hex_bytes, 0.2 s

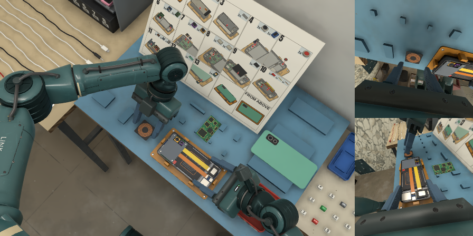R 79 819 154, -64 55 54, 63 -2 77, 64. L -76 814 275, -32 87 -39, 77 0 -63, 54. Base. Camera 861, 1 94 34, 100 -1 0

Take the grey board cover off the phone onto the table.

8008008008008008006BC8529AE78980E8017F9DB7800800800
